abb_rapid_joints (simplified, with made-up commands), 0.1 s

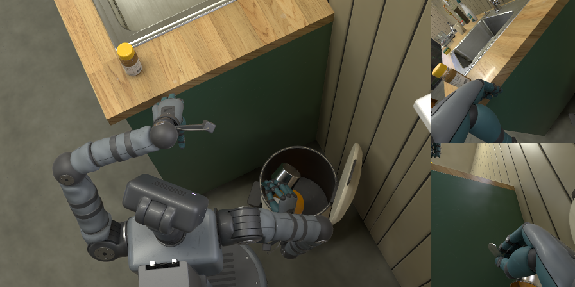R joints 3 53 -94 76 -100 -110 -163, 268 -266 529, 88 45 -13, 37 -50 78, 0, tips 16 40 124, 21 52 125, 3 49 124, -12 45 120, -28 49 109. L joints 152 9 -87 85 114 -99 78, 320 -52 1005, 0 0 -100, -100 0 0, 96, tips 15 12 123, 21 -106 124, 4 -106 125, -13 -107 122, -28 -104 102. Torso joints 444. Camera -308 -238 2508, 35 6 -93, -9 -99 -10
T_ROB_R: MoveAbsJ [2.6,53.5,-93.9,76.0,-100.0,-109.8,-163.1], v10, fine, tool0;
T_ROB_R: g_MoveTo 0.0;
T_ROB_R: Set_thumb [15.5,39.7,123.7];
T_ROB_R: Set_index [20.7,52.4,125.5];
T_ROB_R: Set_middle [3.4,48.6,124.0];
T_ROB_R: Set_ring [-12.5,45.1,119.5];
T_ROB_R: Set_little [-27.8,48.7,109.4];
T_ROB_L: MoveAbsJ [151.5,8.9,-86.6,84.7,113.8,-99.0,78.4], v10, fine, tool0;
T_ROB_L: g_MoveTo 96.0;
T_ROB_L: Set_thumb [15.0,12.0,123.1];
T_ROB_L: Set_index [21.1,-105.6,124.2];
T_ROB_L: Set_middle [4.0,-106.2,125.3];
T_ROB_L: Set_ring [-12.5,-106.9,121.5];
T_ROB_L: Set_little [-28.1,-104.4,102.2];
Set_torso [443.7];

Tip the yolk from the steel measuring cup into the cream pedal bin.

T_ROB_R: MoveAbsJ [2.7,53.5,-93.9,76.0,-100.0,-109.9,-163.2], v10, fine, tool0;
T_ROB_R: g_MoveTo 0.3;
T_ROB_R: Set_thumb [13.7,73.8,104.7];
T_ROB_R: Set_index [18.9,28.4,112.5];
T_ROB_R: Set_middle [5.4,36.7,116.6];
T_ROB_R: Set_ring [-11.3,43.1,118.8];
T_ROB_R: Set_little [-27.7,49.4,109.4];
